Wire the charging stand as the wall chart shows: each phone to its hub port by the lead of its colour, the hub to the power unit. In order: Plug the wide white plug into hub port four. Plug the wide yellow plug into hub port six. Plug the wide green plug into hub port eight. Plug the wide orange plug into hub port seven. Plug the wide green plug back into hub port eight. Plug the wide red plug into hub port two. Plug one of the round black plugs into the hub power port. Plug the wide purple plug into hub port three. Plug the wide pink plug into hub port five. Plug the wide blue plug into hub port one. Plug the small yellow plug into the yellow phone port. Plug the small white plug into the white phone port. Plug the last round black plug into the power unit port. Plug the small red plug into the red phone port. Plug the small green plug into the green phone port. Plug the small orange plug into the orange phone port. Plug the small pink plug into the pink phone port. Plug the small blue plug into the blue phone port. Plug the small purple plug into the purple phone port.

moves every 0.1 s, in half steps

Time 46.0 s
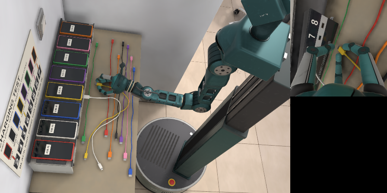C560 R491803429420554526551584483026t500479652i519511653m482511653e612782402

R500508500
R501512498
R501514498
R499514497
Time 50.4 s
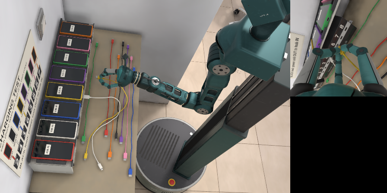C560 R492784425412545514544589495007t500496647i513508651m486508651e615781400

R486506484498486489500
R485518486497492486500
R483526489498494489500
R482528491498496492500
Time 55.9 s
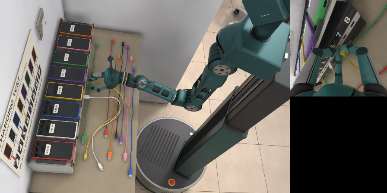C560 R480791422416553508553584497007t500496647i513508651m487508651e602782404

R481502500
R478502500
R478504500
hold
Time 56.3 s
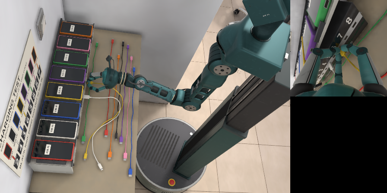C560 R478791422416554508554584497007t500496647i513508651m487508651e600782404

R486502500
hold
R490502501
R494502501
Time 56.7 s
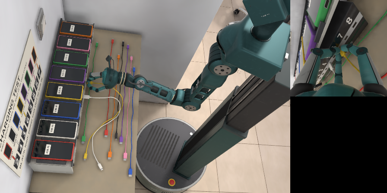C560 R478791422416554507554584497007t500496647i513508651m487508651e600782404

R494502501
hold
hold
hold
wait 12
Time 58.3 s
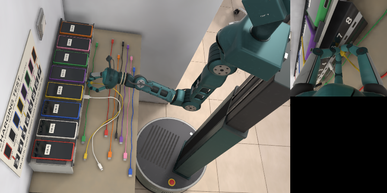C560 R479791422416554507553584497007t500496647i513508651m487508651e600782404

hold
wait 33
R497502501 B500500500
hold
hold
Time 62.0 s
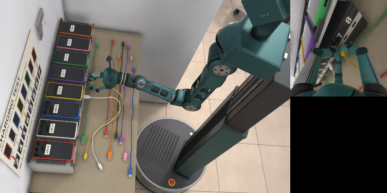C560 R479791422416554507553584497007t500496647i514508651m487508651e601782404

hold
R500500500
hold
R497502501
hold
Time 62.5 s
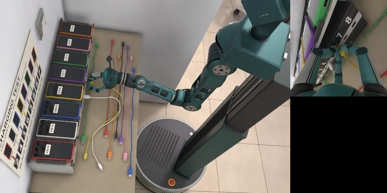C560 R479791422416553508553584497007t500496647i514508651m487508651e601782404

hold
Rt500499500i486492492m514492492
Rt500494502i491495496m508495496
Rt500488505i499499500m501499500
Rt500487505i502501501m498501501
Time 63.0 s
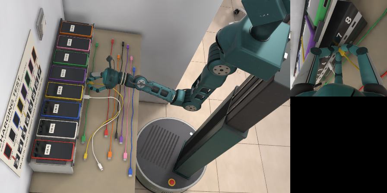C560 R479791422416553508553585497014t500488650i514508652m486508652e601782404

Ri502501501m498501501
Rt500494502
Rt500494503i501500501
Rt500493504m499500501
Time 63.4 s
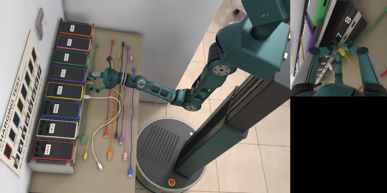C560 R479791422416554508553584497017t500486650i516509653m484509652e601782404

R504502500t500492504
R517506499t500491504i499500500
R527508498t500492503m501500499
R529508500t500498501
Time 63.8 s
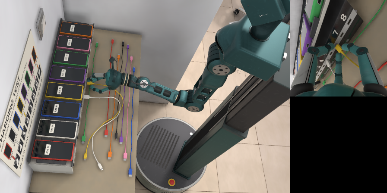C560 R483793422416554508553584497023t500478654i516509653m484509653e605782403

R522506500t500503499
R512504500
hold
hold
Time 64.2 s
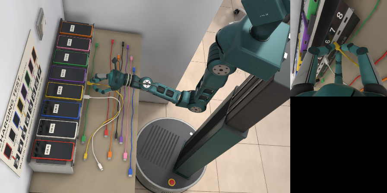C560 R485793422416553508553585497020t500481653i516509653m484509652e607782402

Rt500501499
R501500498
hold
Rt500505500i495497500m503498501
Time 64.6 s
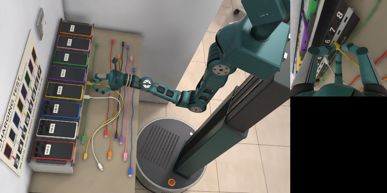C560 R485793422416553508553585497020t500482652i516509653m484509652e608782402

R500498500
R500496500i495497499m504498500
Rt500501500i498499499m502499499
R497498501t500504498i494497497m506497497
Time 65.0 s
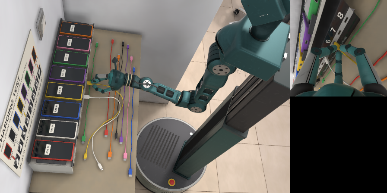C560 R485793422416553508553584497010t500487652i511506652m488507652e608782402

R494500501t500501500i499499500m502499500
R494500501t500502499i498499499m502499499
R493500500t500504498i495497497m505497497
R488498500t500508497i491495495m509495495
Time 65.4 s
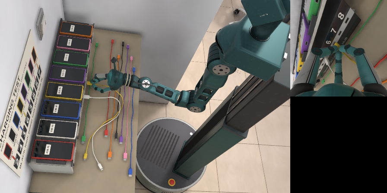C560 R484793422416554508554584497004t500491651i509505651m490506651e607782402

R486496500t500503498i495497497m506497497
R478496500t500501500
R473496502
R471496500
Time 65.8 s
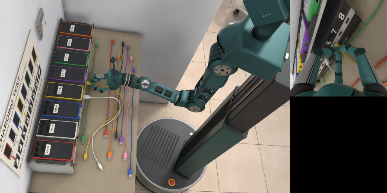C560 R483793422416554508554584497006t500493650i511506652m489507652e605782403

Ri493496497
R481494500
R494496498
R501494498
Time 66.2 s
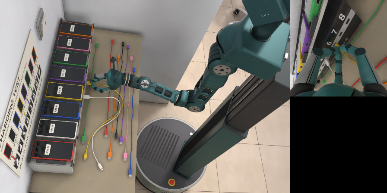C560 R484793422416554508554584497006t500493650i511506652m488507652e605782403

R506490499m507496497
R510482499m507496497
R513472499
R513472499i495497498
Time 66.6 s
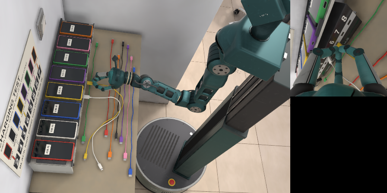C560 R486788422416553508553585497000t500492650i507504651m492504651e607782402

R507482500t500502499i494497497m505497497
R503494499t500497502i502501502m498501502
Rt500499501i499499500m501500500
Ri498499499
Rt500498501i501501501m499501501
Ri502501501
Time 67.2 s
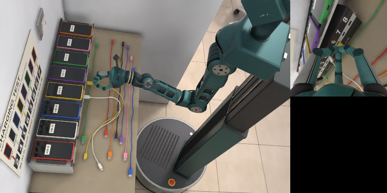C560 R486787422416553508553584497003t500490652i508505652m491505652e608782402

R497500501t500493501i507504501m494503501
R490502501t500489500i510506500m490506500
R486504500t500490500m491505500
R483506501t500494500
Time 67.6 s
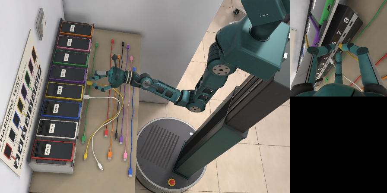C560 R484788422416553508553584497023t500479652i517510652m483510652e606782403

R482506503
R483504501
R487506501
R492508502
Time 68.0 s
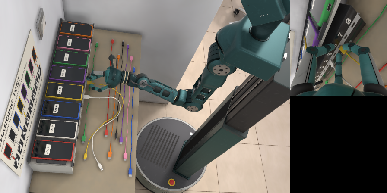C560 R481789423416554508553584497026t500479652i518511652m481511652e603782403

R494512501
R497514501
R498514499
R498512499
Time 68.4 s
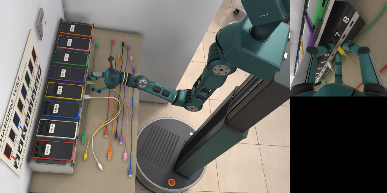C560 R480792423416553508553585497026t500479652i518511652m481511652e603782403

R500508500
R500506500
hold
hold
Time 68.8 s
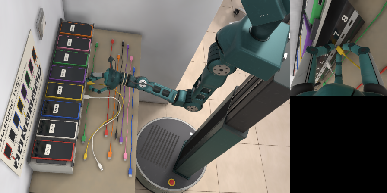C560 R481793423416553508553585497026t500479652i518511652m481511652e603782403

R502502501t500501500i498499500m502499500
Rt500504500i496498500m504498500
R502502501
Rt500504500i496498500m504498500
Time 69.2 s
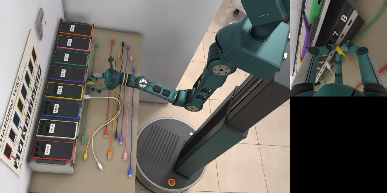C560 R481793423416553508553584497019t500482652i516509652m484509653e603782403

Rt500504500i496498500m504498500
Rt500504500i499500500m500500499
Rt500504500m500500499
Rt500504500i500500499
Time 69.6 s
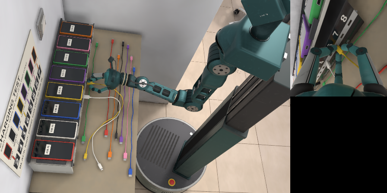C560 R481793423416553508553584497016t500487652i515509653m484509652e603782403

Rt500504500
Rt500504500
Rt500504500
Rt500504500
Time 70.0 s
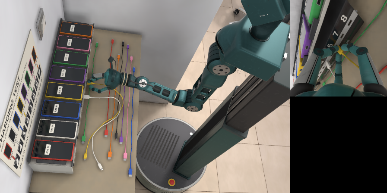C560 R481793423416553508553584497013t500492652i515509652m484509652e603782403

Rt500504500
Rt500504498i493496497m507496497
Rt500511493i483490490m517490491
Rt500517488i475485483m525486484
